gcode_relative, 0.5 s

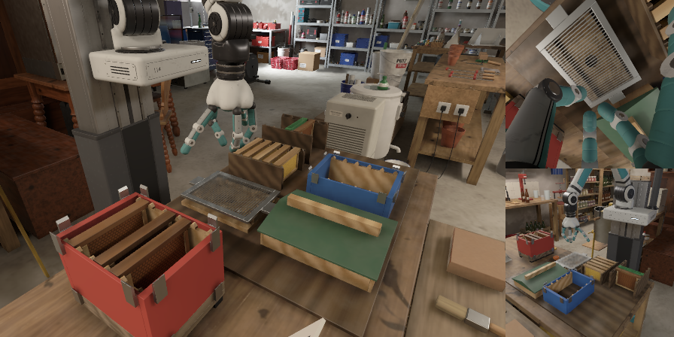R 474 -167 188, -2 -1 -100, 99 -11 -2, 22, tips 0 -20 146, 110 -36 131, 11 15 146, -11 15 146, -110 -36 131. Base. Camera 814 -729 467, -40 79 -47, 89 45 1

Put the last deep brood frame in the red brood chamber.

G91 G1 X16.3 Y115.4 Z-12.7 A0.2 B0.0 C-0.1 S26.9
